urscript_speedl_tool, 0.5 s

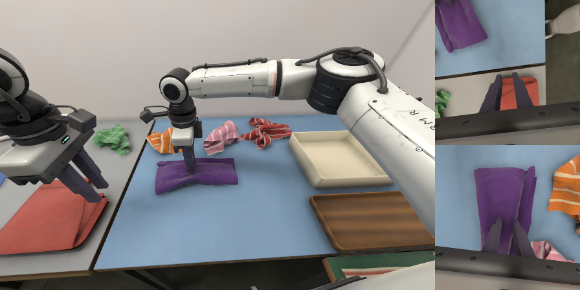R -86 391 339, 0 100 0, -6 0 100, 24. L -277 320 198, 0 100 0, 6 0 -100, 24. Base. Head -15 42. Camera 428, 0 67 74, 100 0 0

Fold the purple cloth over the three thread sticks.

speedl(in_tool([0.000, 0.000, 0.008, 0.00, 0.00, 0.00]), a=5) # right
rq_move(207) # right
speedl(in_tool([0.000, 0.000, 0.000, 0.00, 0.00, 0.00]), a=5) # left
rq_move(207) # left
set_base([0.000, 0.000, 0.000])
set_head([0.00, 0.00])
